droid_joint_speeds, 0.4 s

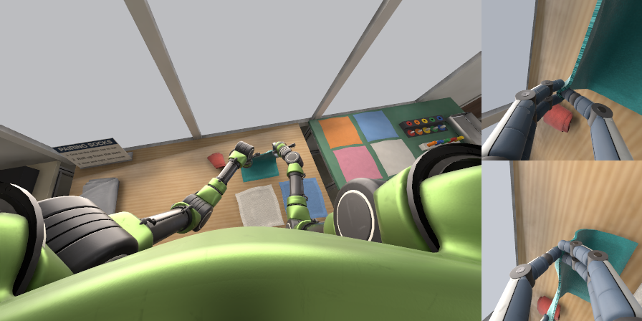R joints 13 -9 89 57 -32 107, 535 -259 931, 41 4 -91, -85 -34 -40, 0, tips 0 -9 146, 12 3 147, -12 5 148. L joints -37 12 73 7 -83 50, 516 -57 929, 59 6 -81, -77 -25 -58, 0, tips 0 7 146, 12 -4 148, -12 -3 147. Torso joints 839. Base. Head -5 66. Camera 92 -7 1821, 41 -3 -91, -9 -100 0

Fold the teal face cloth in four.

[-0.02, 0.04, -0.08, 0.07, 0.06, -0.07, 1.00, 0.000, 0.000, 0.000, 0.000, 0.000, 0.000, 0.000, 0.000, 0.000, 0.02, 0.03, -0.08, 0.00, 0.05, -0.03, 1.00, 0.000, 0.000, 0.000, 0.000, 0.000, 0.000, 0.000, 0.000, 0.000, 0.000, 0.000, 0.000, 0.000, 0.00, 0.00]
